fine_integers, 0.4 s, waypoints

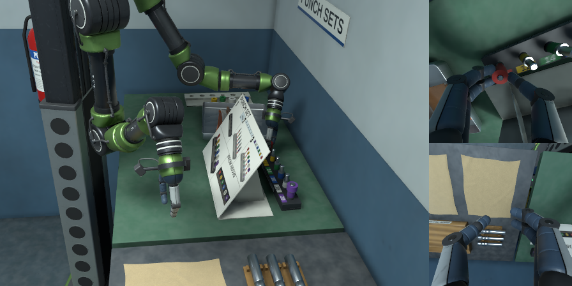R 307 -478 1098, 0 0 -100, -37 93 0, 34, tips 0 -26 146, 12 25 147, -12 25 147. L 591 182 906, 0 -1 -100, -21 -98 1, 19, tips 0 20 145, 12 -17 146, -12 -16 146. Base. Camera 453 -1310 1798, -5 85 -52, 100 8 4
30680,-47827,109789,5947,-30818,28,3402,0,-2600,14554,1152,2498,14655,-1151,2527,14652,59066,18204,90555,31183,-3342,5,1876,0,1953,14546,1151,-1664,14556,-1152,-1602,14618,0,0,0

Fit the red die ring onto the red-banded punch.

30668,-47809,109798,5945,-30815,37,3433,0,-2618,14580,1152,2532,14678,-1151,2556,14672,59073,18237,90498,31184,-3342,7,2155,0,2171,14553,1152,-1860,14567,-1152,-1785,14624,-9,6,0
